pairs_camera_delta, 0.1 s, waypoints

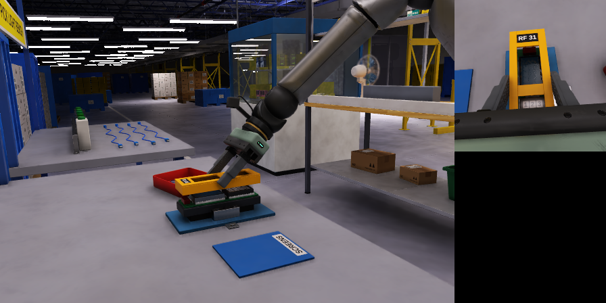R -20 57 819, -64 76 -13, -39 -17 90, 57. Camera 1161, -4 -98 -20

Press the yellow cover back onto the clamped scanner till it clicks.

position x=+0 y=+0 z=+0 rotation rx=+0.1 ry=+0.1 rz=+0.0 grip=-8
